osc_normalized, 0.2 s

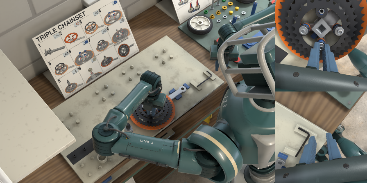R 331 -253 77, 0 -1 -100, -76 -65 0, 23. L 400 108 61, 0 0 -100, -90 -43 0, 9. Base. Camera -178 693 1347, 43 -39 -81, -71 -70 -4

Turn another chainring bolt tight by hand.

[0.000, 0.000, 0.000, 0.000, 0.000, 0.000, 0.59, 0.000, 0.000, 0.000, -0.001, 0.008, 0.003, 1.00, 0.000, 0.000, 0.000]
